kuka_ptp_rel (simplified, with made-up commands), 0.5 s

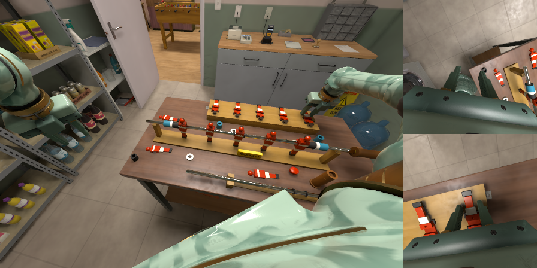R joints 96 79 -118 50 127 -67 21, 392 -735 58, 17 -11 -98, -56 -83 0, 34. L joints 80 41 -60 106 125 -140 -51, 500 218 213, 19 6 -98, 32 -95 0, 42. Torso joints 369. Base. Head -23 50. Camera 126 -30 521, 59 -25 -77, -39 -92 0

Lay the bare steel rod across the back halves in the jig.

R: PTP_REL {A1 3.92, A2 1.60, A3 1.63, A4 1.69, A5 -2.58, A6 -4.94, A7 2.95}
L: PTP_REL {A1 -0.03, A2 -0.02, A3 0.02, A4 -0.06, A5 -0.03, A6 0.00, A7 -0.05}
L: GRIP(42.8)
